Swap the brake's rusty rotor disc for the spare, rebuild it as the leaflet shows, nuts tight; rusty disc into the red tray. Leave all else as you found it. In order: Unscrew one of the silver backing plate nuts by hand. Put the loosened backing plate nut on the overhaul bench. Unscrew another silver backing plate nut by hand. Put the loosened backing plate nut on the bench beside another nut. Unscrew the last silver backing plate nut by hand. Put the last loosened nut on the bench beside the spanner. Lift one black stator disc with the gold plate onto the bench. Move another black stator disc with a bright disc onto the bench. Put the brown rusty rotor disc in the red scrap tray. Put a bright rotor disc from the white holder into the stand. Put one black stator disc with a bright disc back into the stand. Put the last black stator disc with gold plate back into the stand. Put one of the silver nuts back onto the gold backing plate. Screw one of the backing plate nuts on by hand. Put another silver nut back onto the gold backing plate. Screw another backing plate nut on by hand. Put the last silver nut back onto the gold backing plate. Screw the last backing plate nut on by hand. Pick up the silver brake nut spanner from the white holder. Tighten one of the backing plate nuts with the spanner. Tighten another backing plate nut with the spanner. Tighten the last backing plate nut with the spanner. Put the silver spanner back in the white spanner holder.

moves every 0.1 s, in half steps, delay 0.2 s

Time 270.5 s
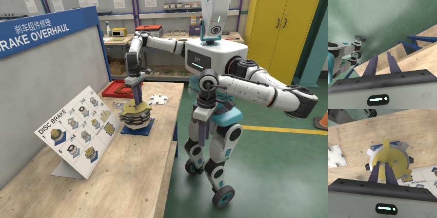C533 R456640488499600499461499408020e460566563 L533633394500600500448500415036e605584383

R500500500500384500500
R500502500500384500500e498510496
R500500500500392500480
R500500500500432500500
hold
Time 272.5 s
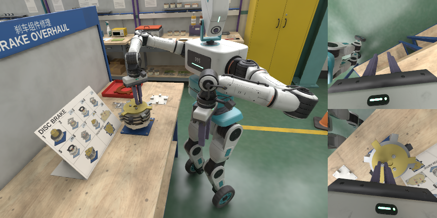C533 R456640488500600500411500454013e460563563 L533632394500600500448500415036e605584383

R499500502502616501500
R499500502502616501500e510478494
R499500502500616500500
R499500502502616501500
R499500502502616501500e511474493
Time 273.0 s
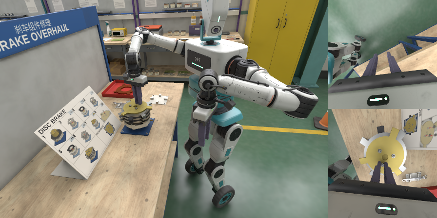C533 R456640488500600500425500567012e463557561 L533633394500600500448500415036e605585383

R499500502500616500500
R499500502502616501500
R499500502502616501500
R499500502500616500500
R499500502500616500500e518470489
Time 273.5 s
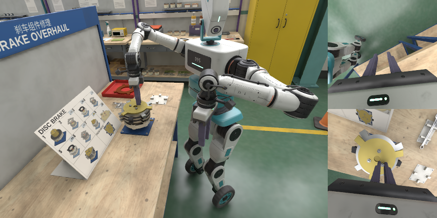C533 R456640488500600500514500599013e465553560 L533632394500600500448500415036e605584383

R499500502502608501510
R499500502502568501508
hold
R501500498500504500500
R501500498
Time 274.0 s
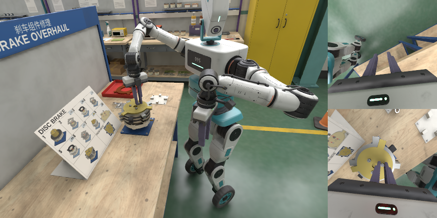C533 R456640488500600500588500547022e469546558 L533633394500600500448500415036e605584383

hold
hold
hold
hold
R500500500500452500500
R500500500500402500500
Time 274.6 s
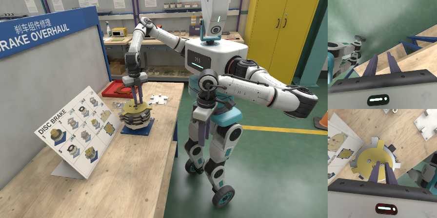C533 R456640488500600500589500546021e469546557 L533632394500600500448500415036e605584383

R499500502500384500500
R500500500500384500500
R500500500500384500500
R500500500500384500500e491518504
R500500500500384500500
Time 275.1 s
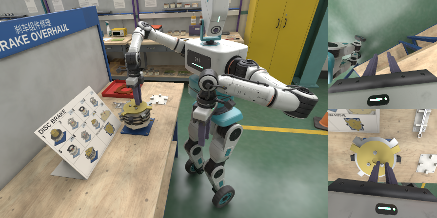C533 R456640488500600500520500598021e465552560 L533632394500600500448500415036e605584383

R500500500500384500500
R500500500500384500500
R500502500500384500500
R500500500500384500500e494516503
R500500500500384500500
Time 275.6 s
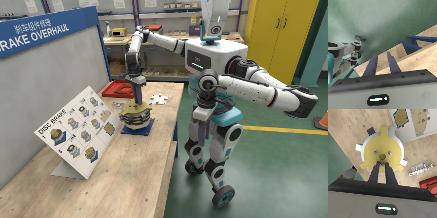C533 R456640488500600500422500563021e462558561 L533632394500600500448500415036e605584383

R500500500500384500500
R500500500500384500500
R500500500500384500500e495512504
R500500500500384500500
R500500500500384500500
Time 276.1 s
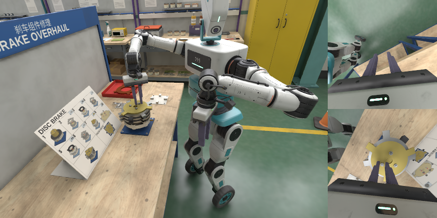C533 R456640488499600500408499460021e461563562 L533632394500600500448500415036e605584383

R500502500501384498500
R501500498500384500500e497512501
R500500500500384500500
R500500500500382500500
R500500500500384500500e497510501
